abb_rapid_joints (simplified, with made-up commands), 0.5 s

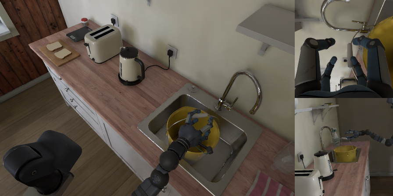R joints 25 43 86 -11 -43 -133, 687 -264 237, 95 -29 -7, 13 63 -76, 65, tips 0 -41 146, 41 0 147, 0 41 147, -41 0 147. Torso joints 640. Base. Camera 185 -218 917, 58 26 -77, 41 -91 1
MoveAbsJ [24.8,43.5,85.5,-10.8,-42.7,-133.1], v10, fine, tool0;
g_MoveTo 65.4;
Set_thumb [0.0,-40.9,146.4];
Set_index [41.0,0.0,146.8];
Set_middle [-0.5,40.5,146.7];
Set_ring [-41.1,0.0,146.8];
Set_torso [640.2];
Set_base [0.0,0.0,0.0];

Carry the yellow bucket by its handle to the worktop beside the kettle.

MoveAbsJ [23.7,43.5,84.0,-8.8,-41.4,-134.3], v20, fine, tool0;
g_MoveTo 64.0;
Set_thumb [0.0,-39.3,146.4];
Set_index [39.1,0.0,146.8];
Set_middle [0.3,38.5,146.7];
Set_ring [-39.1,0.0,146.8];
Set_base [0.2,0.1,0.0];
